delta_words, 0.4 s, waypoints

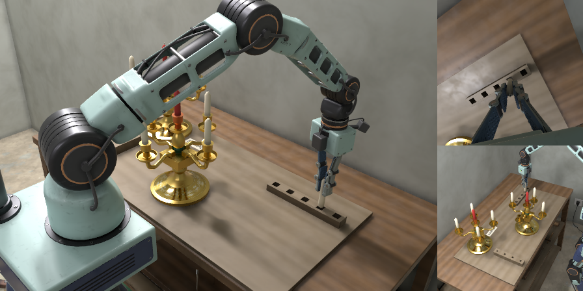R 285 708 984, 0 100 0, 51 0 -86, 15. Base. Camera 1613, 1 51 86, 100 -1 0

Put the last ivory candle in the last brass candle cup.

R left 35 up 129 away 14 tipaway 0 close 8 B500500500
